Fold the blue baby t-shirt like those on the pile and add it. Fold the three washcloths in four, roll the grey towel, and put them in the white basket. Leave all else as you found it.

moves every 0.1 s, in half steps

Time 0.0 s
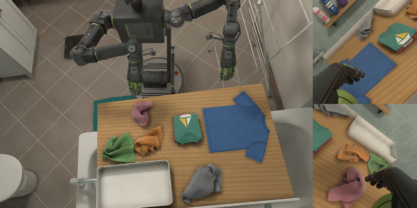C567 R439800403500600501493501400096t515488623i521606624m504606625r487607622l472604602e364762429 L553794415500600500507500600096t515512623i521394624m504394625r487393622l472396602e568762511

R497498501 L497498501
R499498502
R501500503502502496500
R505504507506504494500
R509508512508506489500e500500500
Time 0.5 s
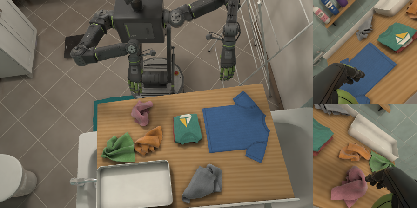C567 R441801404503600504491504401096t515488623i521606624m504606625r487607622l472604602e365762429 L553794415500600500507500600096t515512623i521394624m504394625r487393622l472396602e568762511

R515510515513508484500e497498501
R518512517518512480500e500500500
R523512521522516476500e501504498
R527512526524520472500e498504499
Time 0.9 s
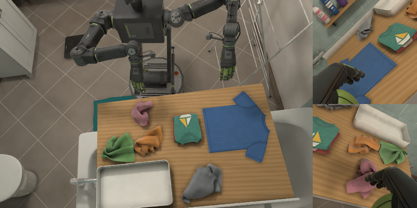C567 R445803408517597515484517403096t515488623i521606624m504606625r487607622l472604602e364763429 L553794415500600500507500600096t515512623i521394624m504394625r487393622l472396602e568762511

R532512529531524469500e498506499
R535510532536528467500e498506499
R539504537540532465500e496510498
R541500538545538463500e496510498
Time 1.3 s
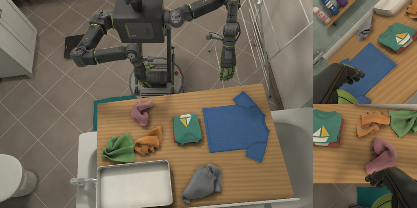C567 R456805417549580534471552420096t515488623i521606624m504606625r487607622l472604602e364764429 L553794415500600500507500600096t515512623i521394624m504394625r487393622l472396602e568762511

R545494535554544463500e498506499
R545486534560548464500e501508498
R546476532565552464500e498508499
R547468527570558467500e498508499
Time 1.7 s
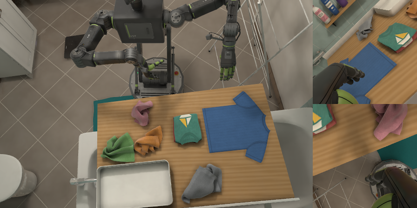C567 R467801423578550539466585459096t515488623i521606624m504606625r487607622l472604602e363766429 L553794415500600500507500600096t515512623i521394624m504394625r487393622l472396602e568762511

R544462519580562470500e499514497
R542456511588564472500e496514498
R539450499592564477500e496514498
R534448487599566481500e496516498
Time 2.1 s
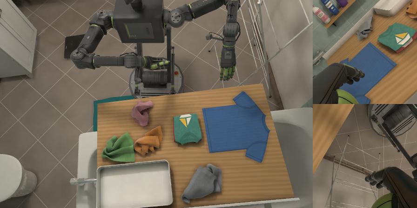C567 R479789424599511509486589543096t515488623i521606624m504606625r487607622l472604602e362768428 L553794415500600500507500600096t515512623i521394624m504394625r487393622l472396602e568762511

R528448477607566483500e496512500
R523448465613564484500e496512500
R521446452619562482500e499518497
R521444441625560479500e502518496
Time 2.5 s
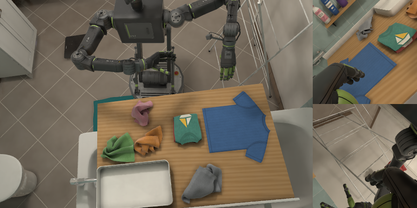C567 R484778413594511467530522593096t515488623i521606624m504606625r487607622l472604602e361771428 L553794415500600500507500600096t515512623i521394624m504394625r487393622l472396602e568762511

R520448429625558474500e506514497
R521458423617556472500e514516494
R521472423603552474500e523518492
R520488425590550476500e527512492
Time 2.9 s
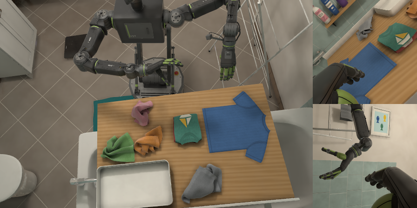C567 R489771395579533448560443556096t515488623i521606624m504606625r487607622l472604602e364774427 L553794415500600500507500600096t515512623i521394624m504394625r487393622l472396602e568762511

R513508430585548482500
R506526435582548487500
R501540444579548488500e529516493
R495554454576546493500e528512495
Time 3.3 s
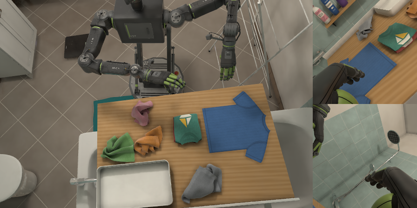C567 R490779380564559451562423488096t515488623i521606624m504606625r487607622l472604602e369776426 L553794415500600500507500600096t515512623i521394624m504394625r487393622l472396602e568762511

R488560464569544499500
R482562474562542504500
R475558482553540511500e520502497
R470552488543536517500e520502497
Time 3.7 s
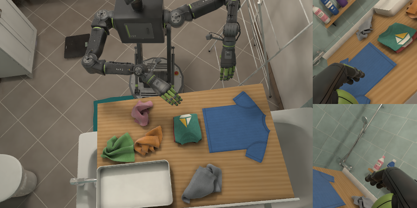C567 R485794375547581466554443438096t515488623i521606624m504606625r487607622l472604602e374777425 L553794415500600500507500600096t515512623i521394624m504394625r487393622l472396602e568762511

R464544494535532519500e517498498
R462538500529528522500e517494498 L498498504e500506500
R462530507525522525500e516492500
R461524513523518524500e519492499
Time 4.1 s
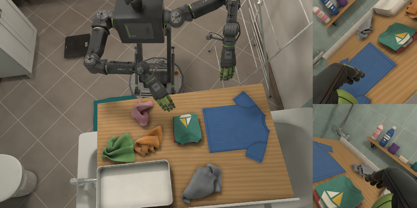C567 R477803375529593477547465419096t515488623i521606624m504606625r487607622l472604602e377777425 L553794415500600500507500600096t515512623i521394624m504394625r487393622l472396602e568762511

R462518516522514523500e513492500 Le500498500
R465516518520510522500e514494499
R471514521519508519500e512494499
R472514522517508518500e509496500
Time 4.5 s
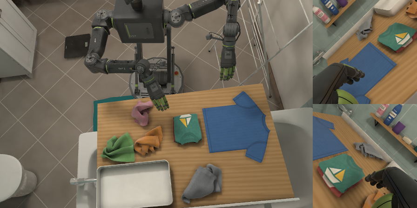C567 R469807380510599492543488411096t515488623i521606624m504606625r487607622l472604602e378775425 L553794415500600500507500600096t515512623i521394624m504394625r487393622l472396602e568762511

R476508519514506517500e509494500
R482504517511504513500e509496500
R486502513509502509500
R490500510506502506500
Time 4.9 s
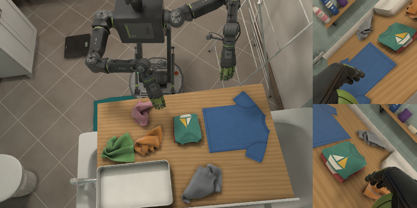C567 R465809383501600499541499409096t515488623i521606624m504606625r487607622l472604602e380775425 L553794415500600500507500600096t515512623i521394624m504394625r487393622l472396602e568762511

R492498507
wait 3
R499498502
hold
R498496504
hold
hold
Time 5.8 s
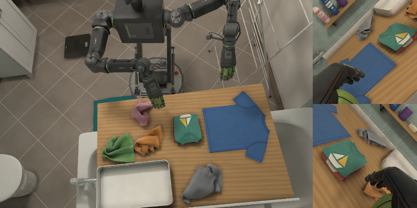C567 R464809384500600500541500409096t515488623i521606624m504606625r487607622l472604602e379774425 L553794415500600500507500600096t515512623i521394624m504394625r487393622l472396602e568762511

hold
L474508481t500489501i500511501m500512500r500512500l500509504
L449520459500498500500
R497498501 L441526450t500486501i500513500m500512500r500511500l500507503
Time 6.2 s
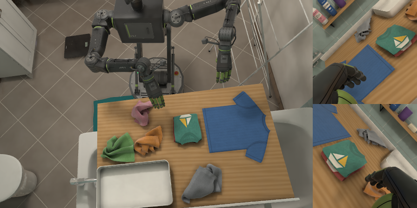C567 R464809384500600500541500409096t515488623i521606624m504606625r487607622l472604602e379774425 L547797409500600500506500600082t515502624i521405625m504405625r487404622l472404606e570763506

L441526450500496500500t500488500i500511500m500512500r500512500l501507503
L440524452t500488500i500512500m500512500r500512500l501514503
L442524453t500488500i500512500m500512500r500512500
L442524453498498499500t500497500i500502500m500501500r500506500l500507501
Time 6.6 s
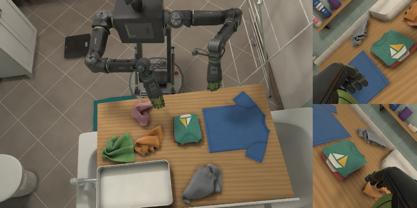C567 R464809384500600500541500409096t515488623i521606624m504606625r487607622l472604602e379774425 L534803398500600500505500600053t515488625i521420625m504419625r488418622l473417609e572778486

L442524453500496500500t501484498i500507499m500504499r500506500l500504500
L440524452t500498500i500503500m500504500
L444522456500498500500t500498500
L464512474t500495500i500504500m500502500
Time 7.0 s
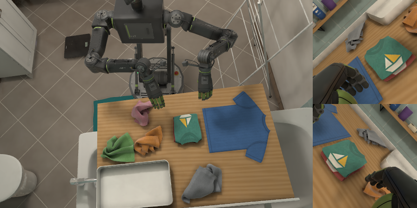C567 R464809384500600500541500409096t515488623i521606624m504606625r487607622l472604602e379774425 L522809387500600501502499600045t515483624i521423625m504422625r488422622l473420609e565796465

L488502493498500499500t500501500i500501500m500501500
hold
L500496504i500498500
B501500501
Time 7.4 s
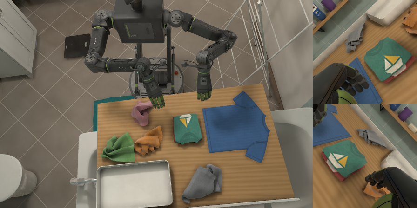C567 R464809384500600500541500409096t515488623i521606624m504606625r487607622l472604602e379774425 L522809387500600500502500600044t515483624i521424625m504423625r488422622l473421609e564797464

B504503509
B512507524
B520512541
B526516554
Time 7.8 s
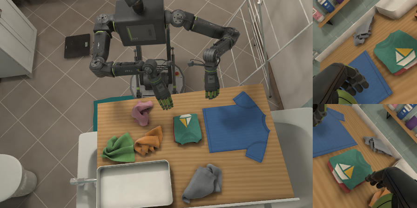C567 R478808381501600500549500413096t515488623i521606624m504606625r487607622l472604602e388774416 L536808389500600500493500600045t515483624i521423625m504423625r488422622l473421609e570797468

R502502496501500503500 B529519562
B531520565
B530519563
B526516556
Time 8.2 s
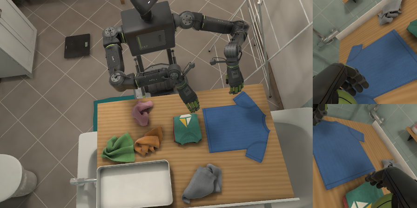C567 R511809376499600500565501424096t515488623i521606624m504606625r487607622l472604602e415774394 L566809396500600500474500597045t515483624i521423625m504423625r488422622l473421609e583797480

B520513543
B513508528
B505503512
hold
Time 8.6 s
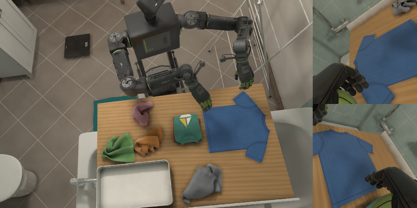C567 R523809377499600500570501429096t515488623i521606624m504606625r487607622l472604602e429774386 L576809400500600500467500594045t515483624i521423625m504423625r488422622l473421609e589796488

hold
hold
hold
hold
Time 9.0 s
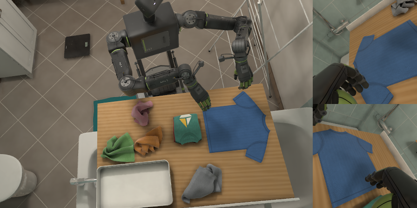C567 R522809377499600500570501429096t515488623i521606624m504606625r487607622l472604602e429774386 L576809400500600500468500595045t515483624i521423625m504423625r488422622l473421609e588797487

hold
hold
hold
hold
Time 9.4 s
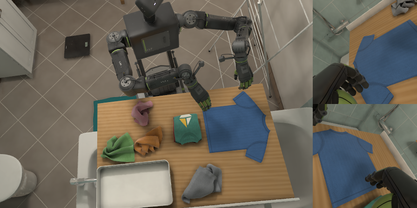C567 R522809377499600500570500429096t515488623i521606624m504606625r487607622l472604602e429774386 L576809400500600500467500595045t515483624i521423625m504423625r488422622l473421609e589797487

R502508501500504500500t500505501i500495501m500494500r500494500l500496502 L503508499r500503500l500503500
R505518498500508500500t500512501i500488501m500488500r500488500l500491505 L508518498t500491499i500504500m500502500
R508522498500510500500t500513501i500486501m500488500r500488500 L511520497500502500500t500498500i500503500m500503500r500502500
R508520498500510500500t500513500i500489500m500488500r500488500l501494503 L509518496t501488498i500506499m500504499
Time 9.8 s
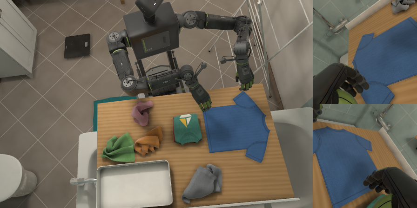C567 R524813377499600500566501425078t515500624i521592626m504594625r488594622l472596607e431775387 L578813400500600500468500595038t515479624i521426625m504425625r488425622l473423609e589797489

R505520498500510500500t500512500i500489500m500488500r500488500l501491503 L508520498t500502500i500500501m500501500
R505520498498510499500t500512500i500489500m500488500r500488500l501490502 L508520498i500499500
R505520498498510499500t500513500i500489500m500488500r500488500l500489501e513504505 L508520498t499506501
R505520498500510500500t500511500i500488500m500488500r500488500l500487500e515498506 L509520496500502500500i500499500
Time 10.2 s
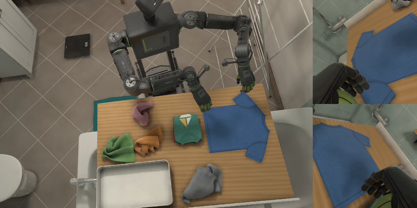C567 R526817376499600500561500420052t515513624i521580626m504581625r488581622l473585609e434777387 L580817399500600500468500595039t515480624i521426625m504426625r488425622l473423609e588798491

R508518498500510500500t500509500i500489500m500488500r500489500l500488500e519496508 L509518496
R508520498501510498500t500507500i500494500m500495500r500495500l500494500 L508520498
R505518498499510497500t500502500i500497500m500496500r500496500l500496500 L508520498
R505518498498510499500t500503500 L509518496
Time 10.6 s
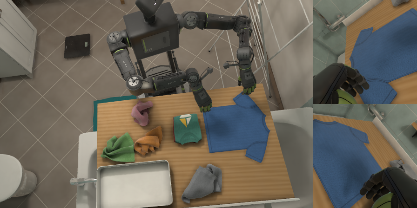C567 R528822375500600500553500415033t515523625i521570626m504570625r488571622l473574609e437778388 L583823397500600500469500595040t515481624i521425626m504426625r488425622l473423609e588799491

R507520499500510500500t500505499i500495499m500497499l500498500 L509518496498502499500
R507522499500510500500t500501500i500499500m500499500 L508520498
R505520498500510500500 L510520499500502500500
R505520498500510500500t500499500 L509520496
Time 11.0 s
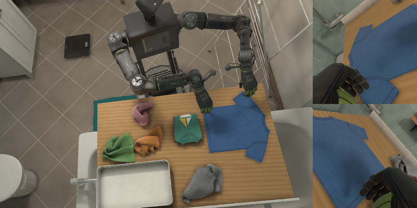C567 R530828375500600500547500412030t515524624i521569626m504569625r488570622l473572609e440780390 L586828397500600500471500596040t515481624i521425626m504426625r488425622l473423609e588800493

R506520497498512499500 L507518495
R508520498498512499500 L508520498
R507520499500510500500 L508520498
R505518498500508500500 L508518498501502498500
